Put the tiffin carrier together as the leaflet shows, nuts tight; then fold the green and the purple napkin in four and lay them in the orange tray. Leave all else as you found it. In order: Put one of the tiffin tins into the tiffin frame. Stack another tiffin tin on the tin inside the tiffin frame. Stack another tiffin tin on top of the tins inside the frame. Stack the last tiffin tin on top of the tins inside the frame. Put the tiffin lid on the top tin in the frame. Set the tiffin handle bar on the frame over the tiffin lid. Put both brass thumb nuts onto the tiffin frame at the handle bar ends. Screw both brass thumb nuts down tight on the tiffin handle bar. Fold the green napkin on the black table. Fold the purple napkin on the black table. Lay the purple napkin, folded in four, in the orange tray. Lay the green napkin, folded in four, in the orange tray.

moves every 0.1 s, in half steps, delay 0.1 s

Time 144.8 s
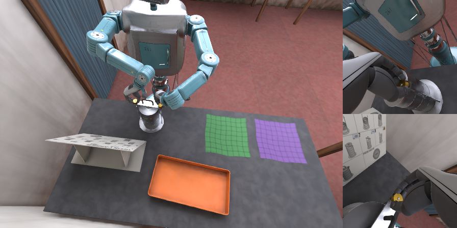C559 R445683384509600498401510512016t514531624i521561624m504563624e408618422 L482682379489599503556508418015t515468623i521439624m504436625e542636410

R503496500t500499500i500501500m500501500 L500498500t500501500i500499500m500499500
R503488500t500499500e506482502 L500490500t500501500i500499500m500499500
R500480500500496500500t500498500i500501500m500501500e501476506 L500482500498496499500t500501500i500498500m500498500
R500474500498474499500t500498500i500501500m500501500 L500474500501474498500t500501500i500498500m500497500
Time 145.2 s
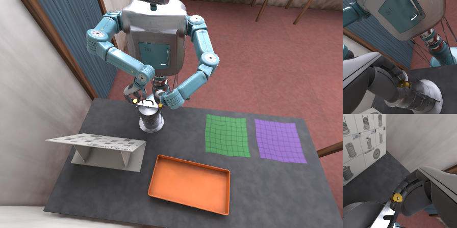C559 R445681384510600498401510512020t514529624i521563624m504566625e408614423 L482681379490599502557508418019t515470624i521437624m504435625e542635410

R500474500496446499500t500494500i500505500m500505500 L500474500502446497500t500505500i500495500m500495500e561486509
R501482498493418500500t500494500i500506500e455464516 L498482499505418496500t500506500i500494500e587488519
R503492500490400500500i500506501e439474516 L497494500510400497500t500505501i500495501m500497500e596492529
R503496500489394501500t501498501m500502501 L499498502511392499500t500503501i500497501
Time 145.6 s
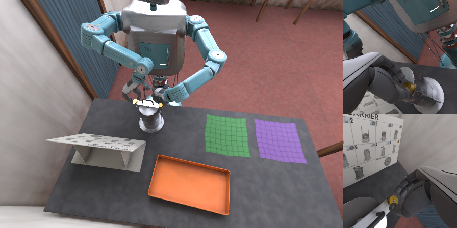C559 R445676384511599499406510466030t514524624i521568624m504570625e399608425 L482677379492600501587508452029t515475623i521432624m504430625e558633414

R502500501489394501500 L499500502511392499500i500498501e577470534
R500500500490404503500t501500500i500501500 L498500499510402500500t500501500e560454531
R500500500492416501500 L498498499507414500500
R502502501492422501500 L498500499507422500500e516446515
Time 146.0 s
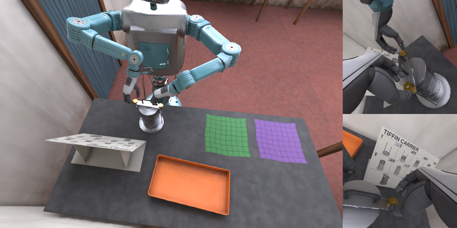C559 R446676384510599499454504411034t515523624i521571625m504571625e383607430 L482677379492600502597508524033t515477624i521429626m504429625e570625420

R502500501492426501500 L498498499507424500500
R499500502494428501500 L499500502510426500500e496476502
R499502502494428501500e447510530 L498502499510426500500e489512491
R500506500492420501500 L499506494508418499500e482532484
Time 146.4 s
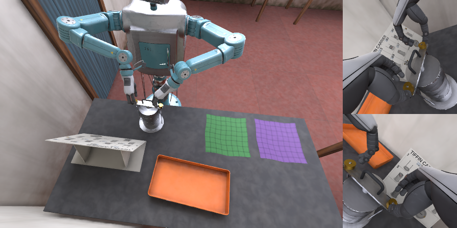C559 R446676385510600499508499400034t515523624i521571625m504571626e371610436 L481677379491600503570504572034t515478624i521429626m504429625e570620421

R502510501492414501500 L501508496508412499500
R499514502492418501500 L500512497507416498500
R497514500492428501500 L498514496507426498500
R500512500494448501500e493510502 L498514499506446499500
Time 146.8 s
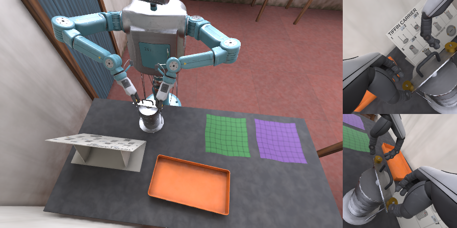C559 R446679385509600499562493422034t515523624i521571625m504571626e365613439 L481679379490599503517499599034t515478624i521429626m504429625e561622416

R501506498497474500500e497504500
L502502501500494500500
hold
L500500500
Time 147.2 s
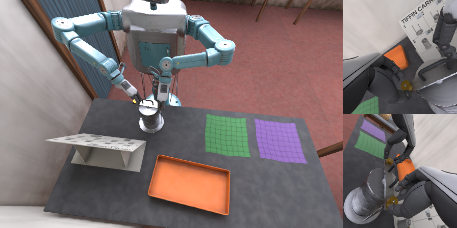C559 R446680385509600499575492434034t515523624i521571625m504571626e365613439 L482680379489599503499497600034t515478624i521429626m504429625e559622415

R499506502t500505500i500495500m500494500 L498504499t500495500i500506500m500505500
R496512505500500497500t500510500i500490500m500489500 L497510500498500499500t500490500m500510500
R496514505t500505499i500498499m500498499 L496514502t500493500i500506500m500504500
R498512503t500505499i499500499m500501499 L497510500i500506500m500505500
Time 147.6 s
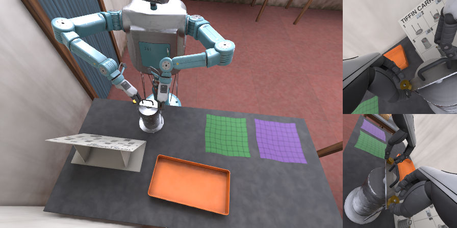C559 R445681386510599499575491434022t515527624i521564625m504564626e364615439 L481681379490599502499498600022t515472624i521434626m504436625e558623414

R500508500t500509498i499496499m500498499 L501506498t501497499i500504499m501501500
Rt500509498 L501504498t501488496i499508497m501504498
Rt500509498i500495499 Lt502479493i499512495m501506497
Rt501509498i500495499m500497499 Lt501485495i499508497m500504498
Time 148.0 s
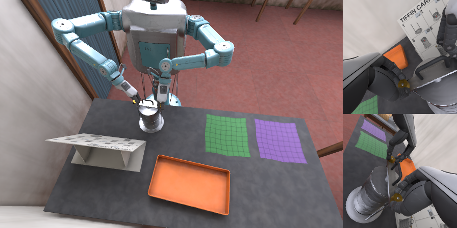C559 R445683386511599498575491434018t515530624i521563625m504564625e364615439 L481682379490599502499498600018t515470624i521438625m504437625e558624414

Rt501510498 Lt501487496
Rt501511497i500494499 Lt501486496
R501502498502514501500t501513496i500493498m501496498e502502497 L501500498499514502500t501487496
R501502498504538501500t501514496i500492498m501495499 L501500498496538502500
R501502498506560499500t501515496 L502502501494558501500t501486496e542504517
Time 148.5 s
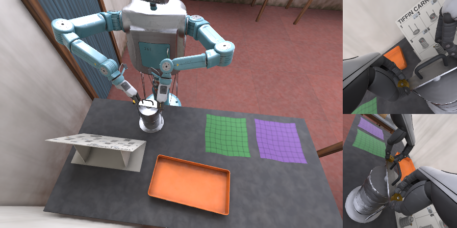C559 R445683386510599499566492425017t515531624i521562625m504564625e364615439 L481682379490599502512499599017t516470624i521437625m504437624e561625415

R500502497507576498500t501516495i499491497m500494498 L502502501492576501500t500484495i500510497m500505498
R501502496507586498500t502517495i499490497m500493498 L502502501492588501500t500481494i500512496m500506498e549496525
R501500496508586499500t502518494 L502502501493584502500t500481493i499513496e531486519
R498500496508578499500t502520494i499489497m500493498 L500502500493576502500
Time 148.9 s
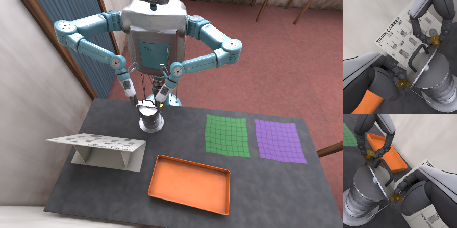C559 R445682385510599498514497401016t515531624i521561625m504563625e370615435 L481682379491600503565504576016t516468623i522437625m504436625e570623420

R497502498507572498500 L500502500493572502500t500482494m501507497
R497502498507572498500t503522492i499489496m500493497e553496470 L500502500493570502500
R498502499508572499500t502521493 L500502500490570503500e496554495
R498502499508570499500t502519494i500491497m501494498 L500500500490572503500e489576491
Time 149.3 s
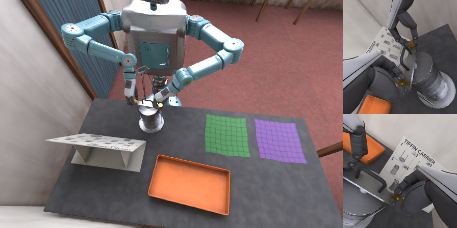C559 R445682385511599498461502408016t516531624i521561625m504562625e382615428 L481682379491600502594508534016t516468623i521437625m504436625e571628420

R497502500508578499500t501518494 L500502500492582501500
R497502500511592499500m500495498 L500502500490594503500
R497502500512602497500t501517494i499492497e574514476 L502502501490604503500
R497502500512608497500 L502502501488610503500t499483494m500508497
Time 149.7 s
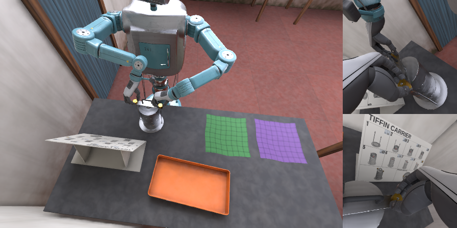C559 R445682385510599498418507443016t516530624i522561625m504563625e392617424 L482683379490599502597510478016t516468623i521437625m504436625e564637417

R499502502511600499500e565508487 L500502503489602501500
R499502502508584499500t502520493e556494493 L500502503492588501500
R500500503506558499500t502523492i499490497m501494499e538486499 L500502503494562501500e434486487
R502500501501528498500i499489496m501494498
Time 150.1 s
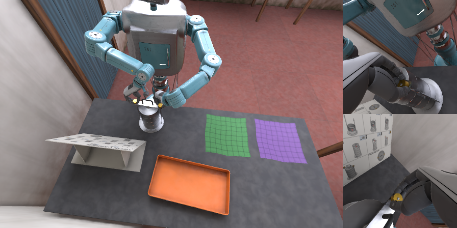C559 R444683385510600498401510508016t516530624i521561624m504562624e406618422 L482683379489599502561509421016t515469623i521438625m503437625e545638410

Rt502523491 L499500502498508499500
Rt503522492
R500502500501498498500 L500502500498500499500
hold
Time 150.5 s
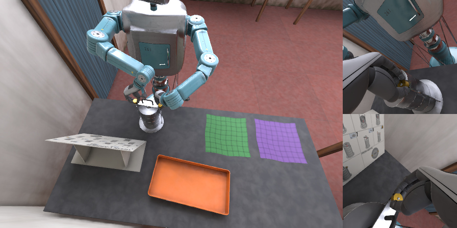C559 R445683385510600498402510515016t516531624i521561624m504563625e408617422 L482682379489599503555508417016t515469623i521438625m503437625e541637410

hold
R500500500t501511497i500495498m500496499 L500500500t500491497i500506498m501504498
R500496500t499500500i500500501m500500501 L500498500t500501500i500501500m500501500
R500488500t500499500i500501500m500501500e500486503 L500490500i500499500m500499500
R500480500498496499500t500499500i500501500m500502500e502474504 L500480500500494500500t500501500i500498500m500498500
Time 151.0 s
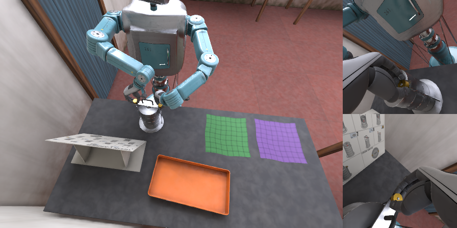C559 R444682385510599498402510514019t516529625i521562625m504564626e408616422 L482682379490599502555507417019t515470623i521438625m503436625e541636410

R500474500496472499500t500499499i500502499m500502499 L500472500501470498500t500501500i500498500m500498500
R501474498494442501500t500497500i500503500m500503500e476456514 L500474500504442498500t500504500i500495500m500496500
R501480498492416501500t500493500i500507501m500506500e457460517 L498482499507416498500t500506500i500493500m500494500e587496519
R501492498490400503500e437478517 L497494500511400499500t500505501e596494529
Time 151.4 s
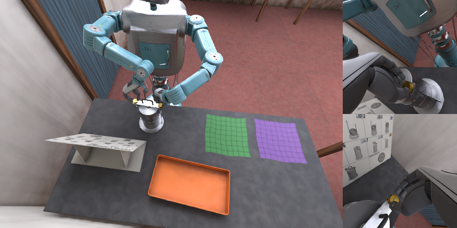C559 R445678385511599498401511493022t516528624i521564624m504566625e405610424 L482678379491600501572507431023t515472623i521435625m503433625e548635411

R500498500489392501500i500504500e430486519 L497498500511392499500
R502500501489394501500i500502500 L498500499511392499500t500502500
R502498501492404501500 L498498499510402500500t501501500m501500500e558458530
R502500501492416501500 L497500500509414502500
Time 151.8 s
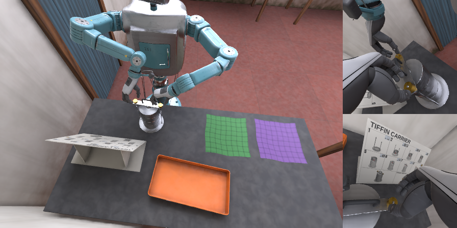C559 R445677385510599498441505420033t515523624i521570625m504571625e387606429 L482677379492600502599508509033t515477624i521429625m503429625e569629419

R500500500492422501500i500501500 L498500499507422500500
R499502502493424502500e440506529 L500502500508424499500
R499502502493426502500 L500500500508424499500e494492498
R502502501493424500500 L498502499508420499500e486528489
